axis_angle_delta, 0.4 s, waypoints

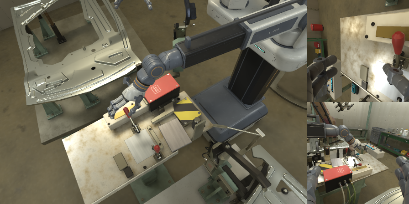R 586 -262 336, 52 83 -17, 85 -49 19, 126, tips 0 -75 146, 12 74 147, -12 74 147. L 859 88 153, 69 0 -72, -72 0 -69, 80, tips 0 53 146, 12 -44 147, -12 -44 147. Camera 896 520 863, -21 -49 -85, -86 51 -8

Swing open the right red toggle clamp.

right position: 0.0 0.1 0.1; rotation: -0.70 -0.71 -0.09 0.1
left position: -0.8 8.6 1.0; rotation: -0.46 0.63 0.63 0.4; gripper: 7.2; thumb: 0.0 -0.8 0.0; index: 0.0 0.0 0.0; middle: 0.0 0.0 0.0
